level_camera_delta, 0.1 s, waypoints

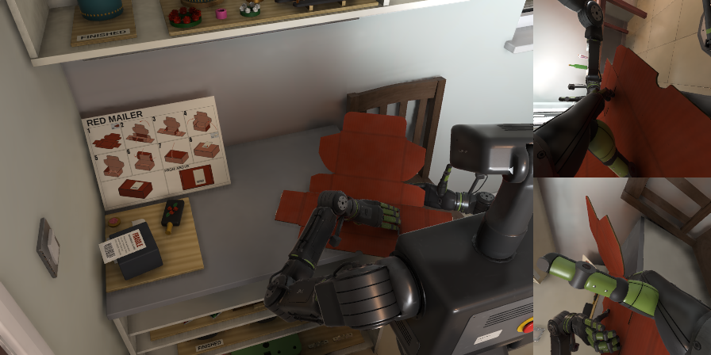R 416 963 979, -92 -14 -37, -40 22 89, 90, tips 123 5 34, 20 112 122, 4 106 125, -13 107 122, -29 103 103. L 279 1013 920, 15 81 56, -97 2 24, 96, tips 15 37 106, 21 -130 107, 4 -130 108, -13 -131 105, -30 -124 84. Base. Camera 1794, -2 66 75, 100 3 0

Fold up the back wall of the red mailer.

R497500493510498499496t500499499i502494503m500500500r500500500l501501499 L499510499500499503500t503497502i507507505m500501501r500500500l500500499 B500501500
